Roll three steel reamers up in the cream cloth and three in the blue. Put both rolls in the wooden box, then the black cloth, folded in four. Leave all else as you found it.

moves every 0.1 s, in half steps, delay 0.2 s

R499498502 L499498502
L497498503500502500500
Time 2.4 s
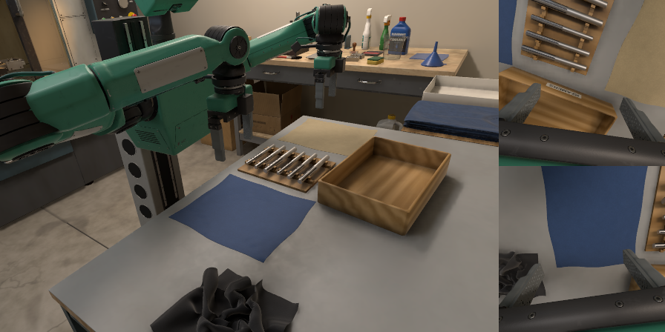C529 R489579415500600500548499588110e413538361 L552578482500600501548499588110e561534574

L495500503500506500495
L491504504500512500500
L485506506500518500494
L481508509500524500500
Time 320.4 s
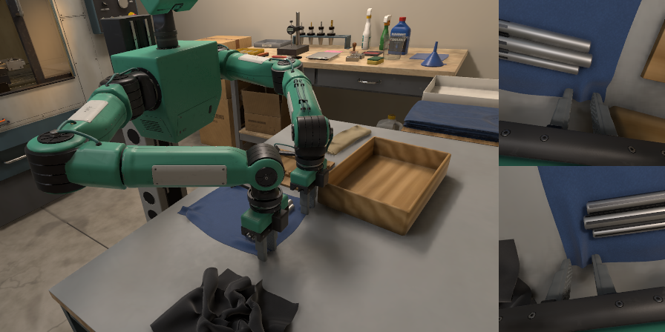C529 R504629385501600500557500582025e410565383 L530631423500600500558500582025e527565515

R501506506500500502497 L495506497500500500495
R502506508 L495506497
R502506508498500500492 L495506497500500500495
R504506507498500500495 L495506497
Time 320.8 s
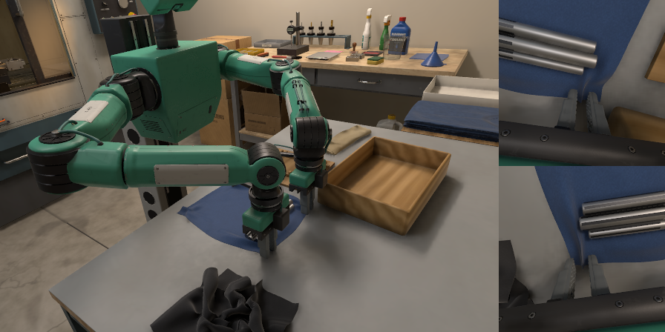C529 R505629386500600501558499582014e411565383 L529631421500600500557500582014e525565514

R504506507500500500495 L495506497500500500495
R504506507 L495506497
R502506508 L495506497
hold
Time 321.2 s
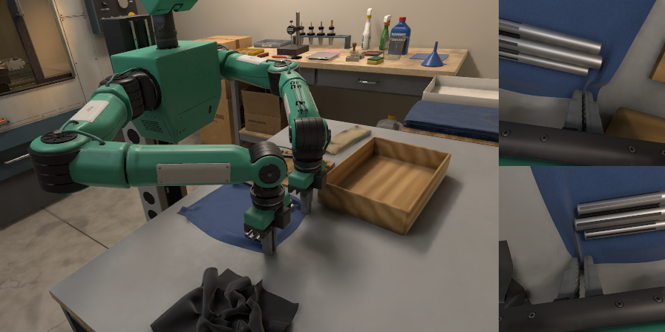C529 R506629387501600500558499582002e412565383 L529631420500600501557499582002e524566513

hold
hold
L499504502
hold
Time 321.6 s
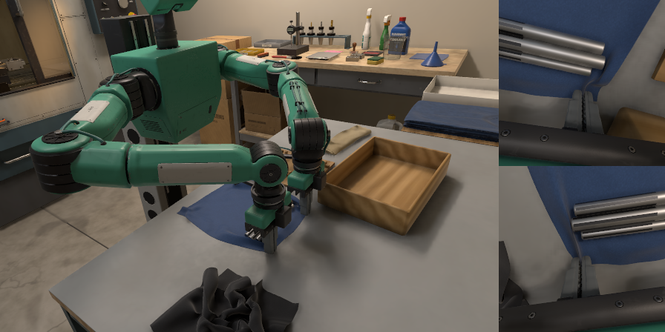C529 R506629387501600500558499582002e412565383 L528631420500600501557499582002e523566512

hold
R499504504498500500500 L497502503498500499500
R499502504497500497500 L497498503495500497500
R497494505494500491500 L497490503492500492500
R495486505491500488500 L497482505491500488500
R492478508489498486500 L492476508488500484500
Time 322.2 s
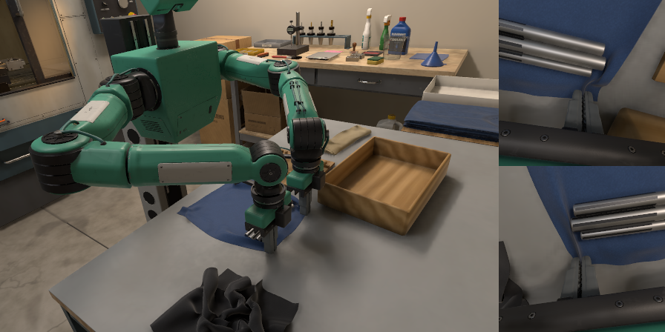C529 R506629387502600499558500582002e410565383 L528631420502600498557500582002e526564514

R490474511488498484500 L490472511488500482500
R488474511488500482500 L486474511488500484500
R486476511488500484500 L486476511489500486500
R486476511490500486500 L484478512489500486500
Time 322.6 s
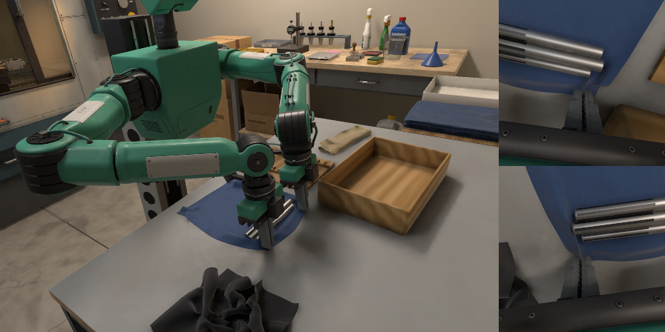C529 R504624389515598489557500582002e403564382 L526625421515598489557500582002e531558519

R485476514490500486500 L485476514490500486500
R483478514490500484500 L482478512490500486500e502468508
R483482514490500486500 L482480512490500486500
R483482514490500486500 L483480514490500486500
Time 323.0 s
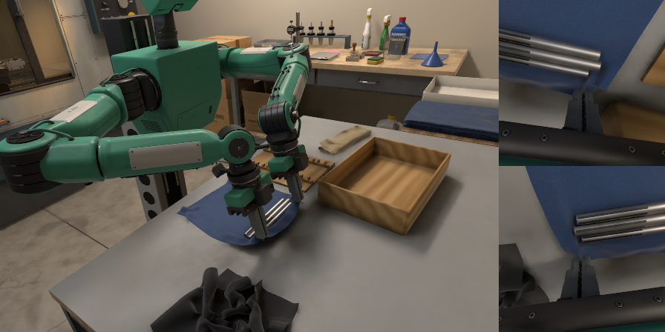C529 R501620391524595483557500582002e394564383 L523622423524595482558500582002e533551522

R485482514489500486500 L483482514489500486500
R483484514489500486500 L483482514489500486500
R481486517490500486500 L481486515490500486500
R479490517490500484500 L481490517490500484500
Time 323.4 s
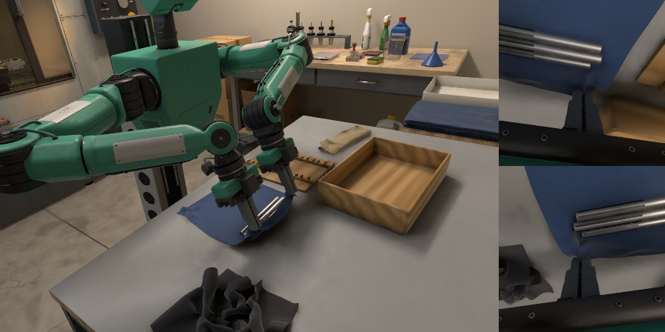C529 R498617393534591475558501582002e387564384 L520618426534590475558501582002e534546524

R479494517488500484500 L477494518488500484500
R477498518488498484500 L477498518488500484500
R477500518490498484500 L477502518490500484500e486484491
R478506520490500486500 L476506518490500486500
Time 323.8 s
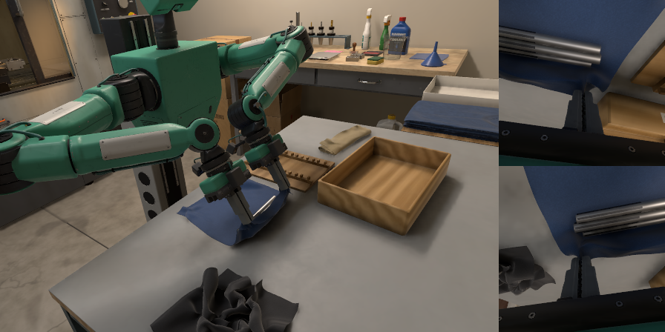C529 R493616396544584468558501582002e379565385 L516616429544584468558501582002e533541525

R478508520490500486500 L476510518490500486500
R479512517491500488500 L481514517491498488500
R481514515493500489500 L483516514491498490500
R484518512494500493500 L484518512494500493500
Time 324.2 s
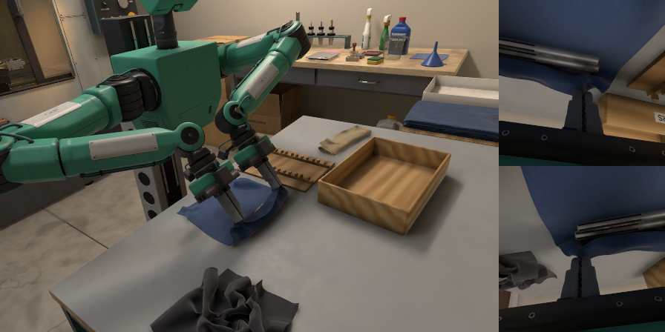C529 R488617400553576463557500582002e372567387 L511619432553576462558500582002e530539523

R488518511495500495500 L486518511497500495500
R490516511497500497500 L490516509
R492514508 L493514506500500498500
R493510506 L495510505
